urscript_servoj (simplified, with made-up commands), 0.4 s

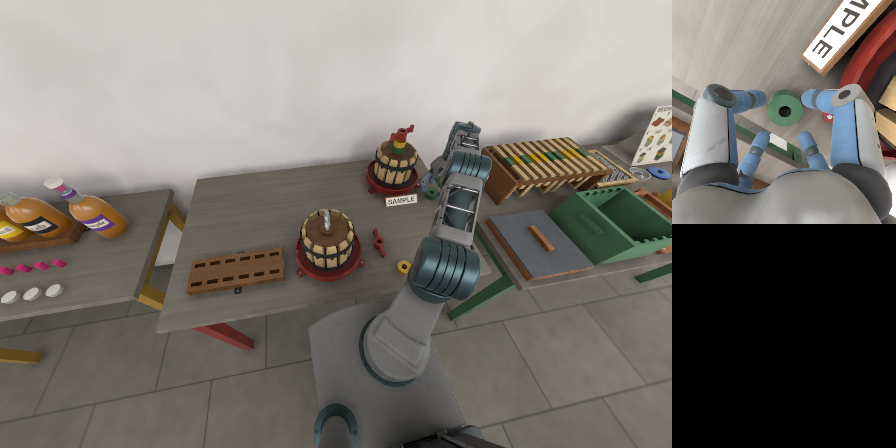R joints 48 -14 68 40 -1 72 -24, 618 -427 55, 0 0 -100, 99 -16 0, 69, tips 0 -44 157, 44 0 157, 0 44 157, -44 0 157. Torso joints 578. Base. Head -12 54. Camera 12 148 761, 58 -12 -81, -21 -98 0
servoj([0.8439, -0.2460, 1.1948, 0.6954, -0.0100, 1.2527, -0.4244])
rq_move(146)
set_thumb([0.000, -0.044, 0.157])
set_index([0.044, 0.000, 0.157])
set_middle([0.000, 0.044, 0.157])
set_ring([-0.044, 0.000, 0.157])
set_torso([0.578])
set_base([0.000, 0.000, 0.0000])
set_head([-0.2087, 0.9417])

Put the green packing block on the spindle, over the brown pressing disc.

servoj([0.8392, -0.2418, 1.2197, 0.6905, -0.0067, 1.2310, -0.4265])
rq_move(154)
set_thumb([0.000, -0.040, 0.157])
set_index([0.039, 0.000, 0.157])
set_middle([0.000, 0.039, 0.157])
set_ring([-0.039, 0.000, 0.157])
set_base([0.000, 0.000, -0.0003])
